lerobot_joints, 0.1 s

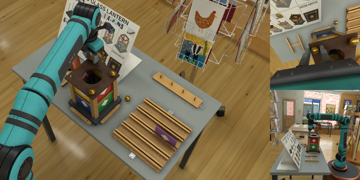R joints -21 0 91 0 88 -156, 622 215 213, 0 0 -100, -5 -100 0, 33. Camera 78 -397 1172, 46 32 -83, 62 -78 4
{"j1.pos": -21.0, "j2.pos": 0.2, "j3.pos": 91.0, "j4.pos": 0.1, "j5.pos": 88.3, "j6.pos": -156.4, "grip.pos": 30}

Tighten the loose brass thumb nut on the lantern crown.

{"j1.pos": -21.0, "j2.pos": 0.4, "j3.pos": 90.9, "j4.pos": -0.1, "j5.pos": 88.6, "j6.pos": -166.8, "grip.pos": 30}
